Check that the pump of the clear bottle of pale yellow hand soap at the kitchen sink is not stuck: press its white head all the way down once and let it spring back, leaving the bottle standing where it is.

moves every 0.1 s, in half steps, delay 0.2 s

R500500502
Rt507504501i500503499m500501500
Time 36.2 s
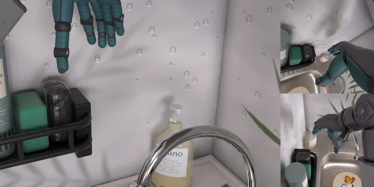C526 R479566406500600500531500595093t515490622i521603619m504605623r487605619l472601598e460532366

Rt534523501i501509496m500510498r500504498
Rt556553489i503523487m500522492r498514493l497504497
Rt550578469i505529479m500531485r497523486l494509493
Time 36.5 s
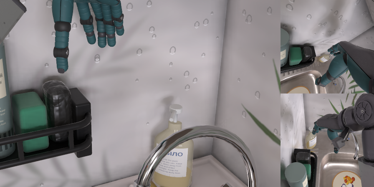C526 R479566406500600500531500595093t520493623i521605618m504606623r487606619l472601598e460532366

Rt514585455i504525478m501534477r496528478l491515487
Rt485564462r497520484l492514485
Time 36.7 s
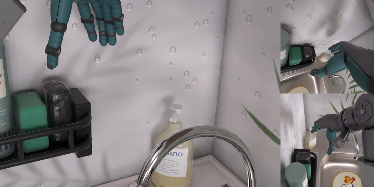C526 R479566406500600500531500595081t563525619i523620611m504621618r486615615l470604597e460532366

Rt480534479i501503497m500508492l495506494
Rt490510495i499494506m500499500r499505495l498502497
